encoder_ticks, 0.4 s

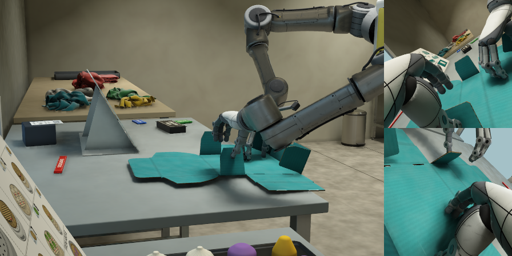R joints 85 41 -127 110 1 -42 123, 582 -55 800, 5 6 -100, 89 44 7, 70, tips 11 7 134, 25 94 135, 7 93 135, -11 95 131. L joints 64 41 -91 58 -2 45 68, 721 71 867, 8 -48 -87, -14 86 -49, 55, tips 12 -13 134, 25 -84 136, 6 -85 135, -11 -85 131. Torso joints 725. Base. Camera 1226 1448 1182, -27 -95 -18, -96 27 0
3018,2520,598,3304,2056,1576,3447,70,11,7,134,25,94,135,7,93,135,-11,95,131,2776,2511,1018,2709,2022,2555,2827,55,12,-13,134,25,-84,136,6,-85,135,-11,-85,131,725,0,0,2048

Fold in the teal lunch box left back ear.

3004,2517,602,3277,2062,1619,3443,55,13,11,135,25,94,135,6,94,136,-11,95,131,2802,2364,931,2467,2023,2729,2800,39,14,-25,133,25,-77,135,6,-81,135,-11,-80,131,724,0,0,2048
